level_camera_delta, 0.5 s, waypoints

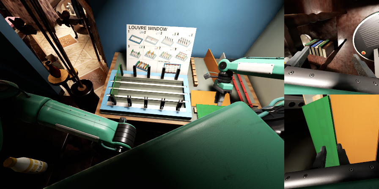R 428 654 391, -5 82 -57, 7 58 81, 28. L -160 621 124, -48 87 -3, 82 44 -36, 110. Base. Head -24 56. Camera 712, 0 83 56, 100 0 0

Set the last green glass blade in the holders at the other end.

R499510493501499499500 L500500500 B500500500 E500500
